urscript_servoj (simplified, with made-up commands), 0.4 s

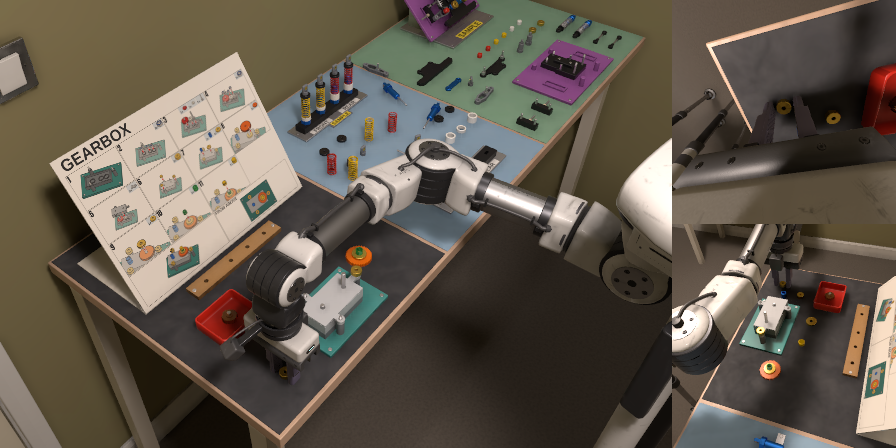R joints -16 94 -84 88 94 -96 2, 519 486 16, 0 0 -100, 98 22 0, 27. Torso joints 512. Camera -7 815 952, 55 -45 -70, -64 -77 0
servoj([-0.2741, 1.6467, -1.4730, 1.5443, 1.6450, -1.6711, 0.0319])
rq_move(193)
set_torso([0.512])

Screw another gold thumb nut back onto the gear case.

servoj([-0.2734, 1.6467, -1.4728, 1.5459, 1.6450, -1.6713, 0.0326])
rq_move(235)
